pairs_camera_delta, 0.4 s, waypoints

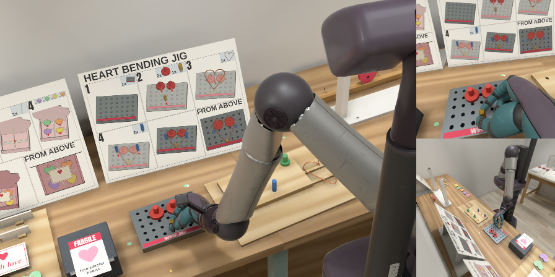R -82 199 1463, -60 54 59, 8 -69 72, 1, tips 15 35 125, 16 59 125, 6 44 73, -10 40 65, -21 39 58. Camera 1197, -8 -72 -69

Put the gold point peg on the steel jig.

position x=+1 y=+8 z=+8 grip=-1 thumb thumb_x=+0 thumb_y=+2 thumb_z=-1 index index_x=+0 index_y=-2 index_z=-1 middle middle_x=+0 middle_y=-1 middle_z=+0 ring ring_x=+0 ring_y=+0 ring_z=+0 little little_x=+0 little_y=+0 little_z=+0
